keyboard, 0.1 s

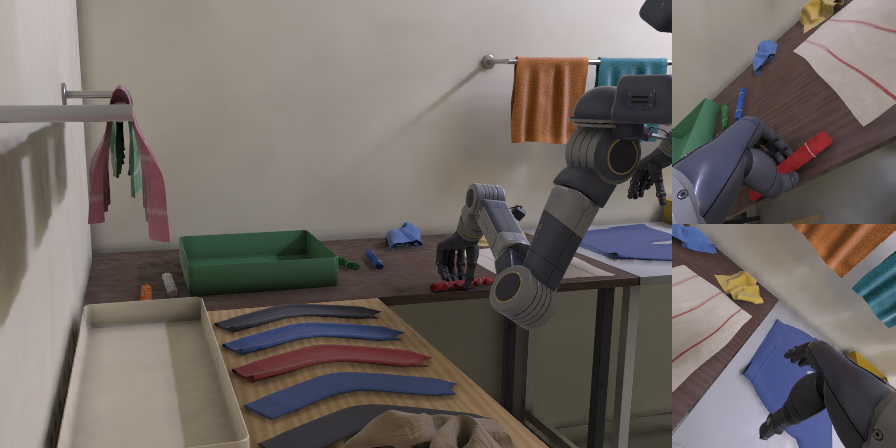R 794 294 1886, 0 100 0, -26 0 97, 96, tips 15 -12 123, 21 106 124, 4 106 125, -13 107 122, -28 104 102. L 290 452 1663, 0 100 1, 33 1 -95, 20, tips 16 -22 125, 22 -57 126, 4 -56 125, -13 -54 121, -27 -52 110. Base. Camera 468, 0 19 98, 100 0 0

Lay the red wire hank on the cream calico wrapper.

L> r2 x15
